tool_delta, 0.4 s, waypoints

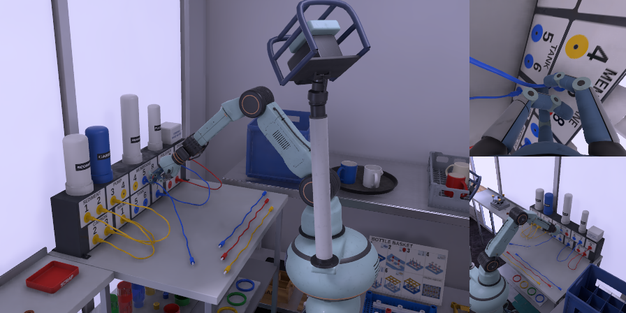R -329 751 1828, -71 69 12, -61 -69 39, 16, tips 0 28 100, 9 -4 139, -10 -3 139. Base. Camera 889, 1 33 94, 100 -2 0

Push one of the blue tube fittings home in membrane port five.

R500521517500500500492t500500501i488502495m513501494 B500500500
